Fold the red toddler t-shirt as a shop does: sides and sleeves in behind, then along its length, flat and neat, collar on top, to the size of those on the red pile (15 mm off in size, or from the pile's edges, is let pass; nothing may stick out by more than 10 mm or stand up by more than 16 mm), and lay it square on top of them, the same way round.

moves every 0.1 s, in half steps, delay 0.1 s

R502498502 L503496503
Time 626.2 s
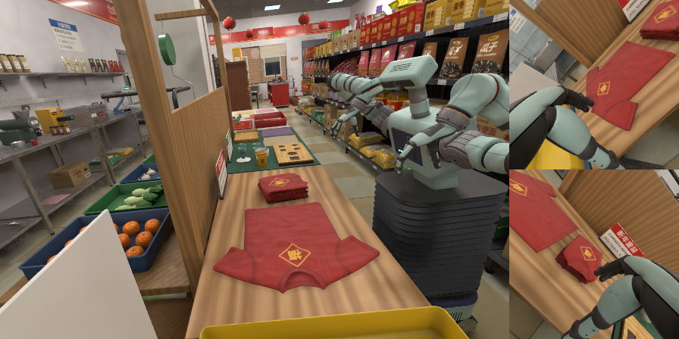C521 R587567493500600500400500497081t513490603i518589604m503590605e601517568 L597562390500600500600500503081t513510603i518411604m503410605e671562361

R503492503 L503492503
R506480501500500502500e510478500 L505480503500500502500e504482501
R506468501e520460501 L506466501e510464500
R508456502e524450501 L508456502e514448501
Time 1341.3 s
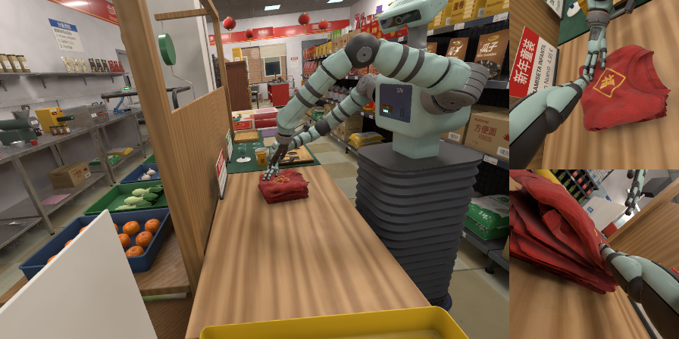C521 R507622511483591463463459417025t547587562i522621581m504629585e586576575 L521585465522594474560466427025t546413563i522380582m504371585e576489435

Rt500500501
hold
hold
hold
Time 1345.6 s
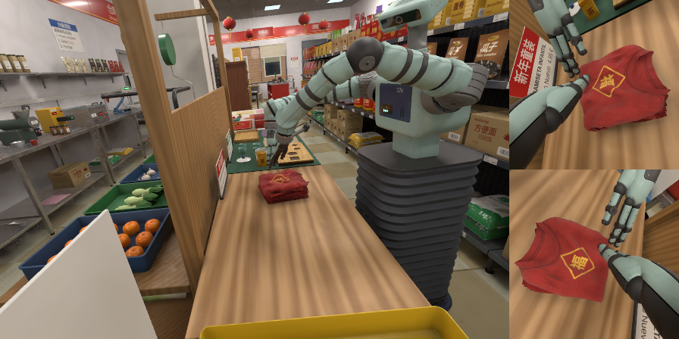C521 R514585510513594532467535412025t547587563i522620581m504629585e562534571 L521585465522594474560466427025t546413563i522380582m504371585e574494423

L502496498e491544449
Re499502496 Le491552451
Le493554457
Le495562460
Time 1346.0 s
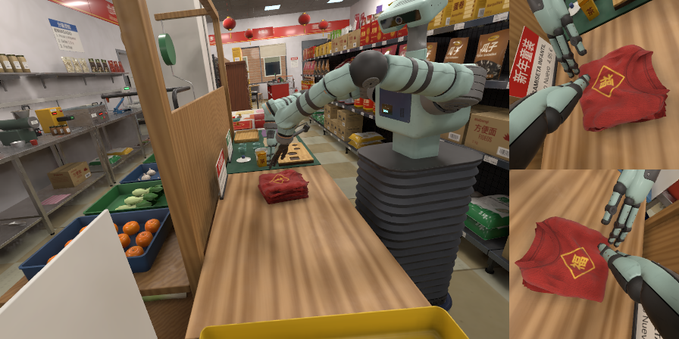C521 R514585510513594532467534412025t547587563i522620581m504629585e562533571 L521585465522594474560466427025t546413563i522380582m504371585e573504413

R505492503500500502500 L507492495500500502500e501550461
R509482512495502503500 L513482489503496505500
R515474522491506504500 L522474486505494505500
R522468530489508504500 L533468489507494506500e519536437
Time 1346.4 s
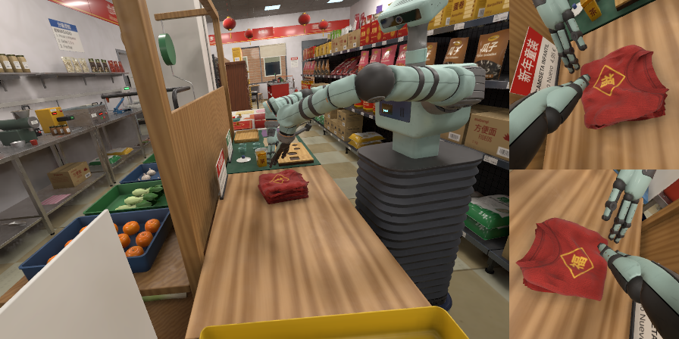C521 R515582512511595529465531412025t547587563i522620581m504629585e564532576 L523582463520595477562469428025t546413563i522380582m504371585e574507404

R527464535488510506500 L540466485508494508500e524612415
R530462540486512507500 L542462471512488511500e538644414
R535462543484514507500 L546460461513484513500e546634433
R540464548484514507500 L552462463511484513500e550614452
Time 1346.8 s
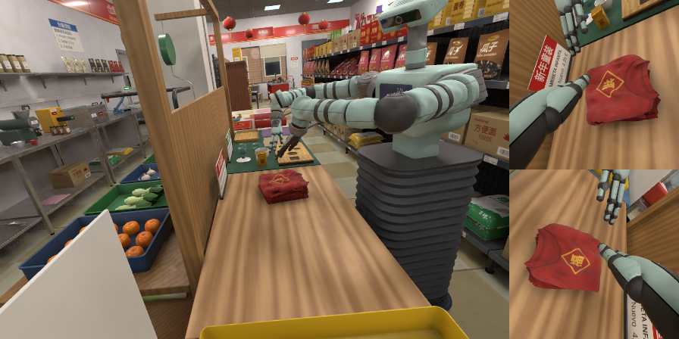C521 R522574522508598516454518413025t547587563i522620581m504629585e572529591 L533573457512598488571482432025t546413563i522380582m504371585e582533386

R544466551484514509500 L557466466511484513500e551598467
R546470552484516509500 L561470469511484513500e551586473
R548474550484516509500 L562476469511484513500e552578479
R545480543486514507500 L560482471509486512500e549566484
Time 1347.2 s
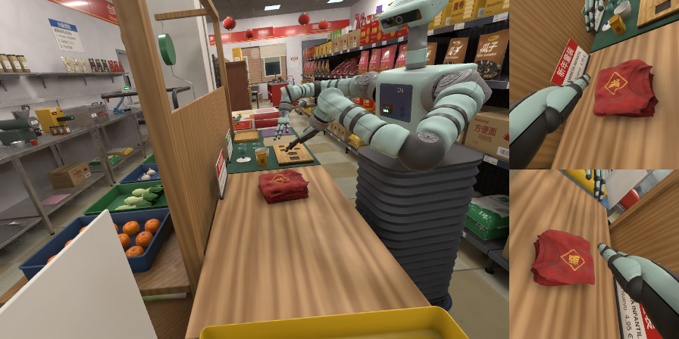C521 R531568531502600504445505417025t547587563i522620581m504629585e588525606 L544568451504600497580495440025t546413563i522380582m504371585e594552379

R541484536488512506500 L553486475508488510500e543552491
R533490528493510505500 L541490481505492507500e534540495
R524492520495508503500 L530494486503494505500e525526498
R512496509498504502500 L516498493e513514499
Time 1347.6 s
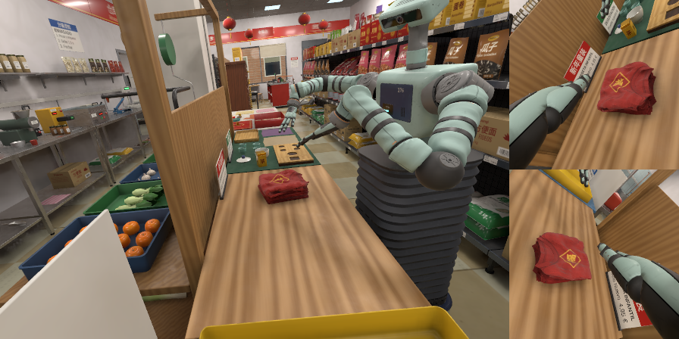C521 R538566538498600498438497422025t547587563i522620581m504629585e599519613 L553566447497600501584503446025t546413563i522380582m504371585e602561377

hold
R500498500 L502498500
hold
hold
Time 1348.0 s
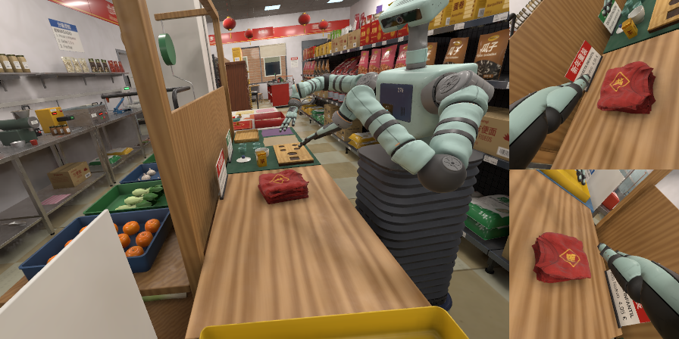C521 R538566538498600498438497422025t547587563i522620581m504629585e600519613 L553566447497600501584503446025t546413563i522380582m504371585e603561377

hold
hold
hold
hold
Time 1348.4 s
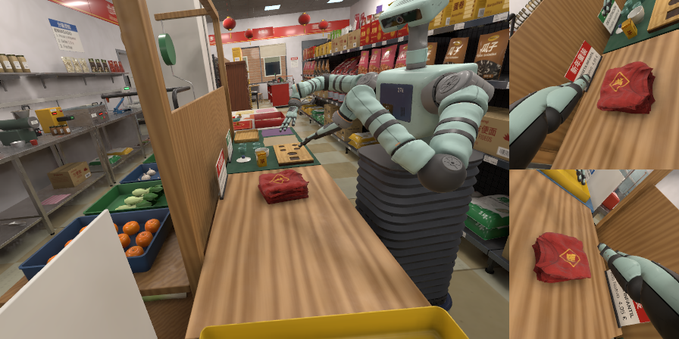C521 R538566538498600498438497422025t547587563i522620581m504629585e600519613 L553566447497600501584503446025t546413563i522380582m504371585e603561377

hold
hold
hold
hold
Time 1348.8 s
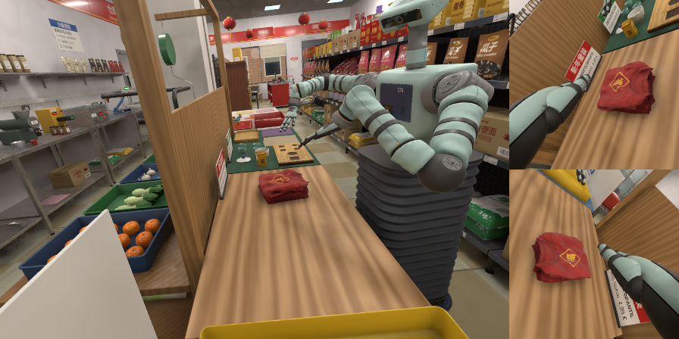C521 R538566538498600498438497422025t547587563i522620581m504629585e600519613 L553566447497600501584503446025t546413563i522380582m504371585e603561377

hold
hold
hold
hold
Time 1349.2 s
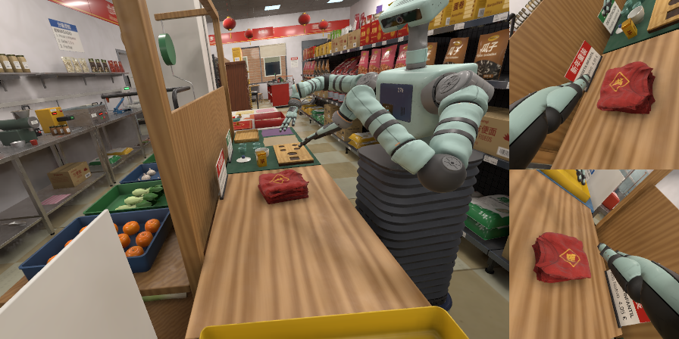C521 R538566538498600498438497422025t547587563i522620581m504629585e600519613 L553566447497600501584503446025t546413563i522380582m504371585e603561377

done
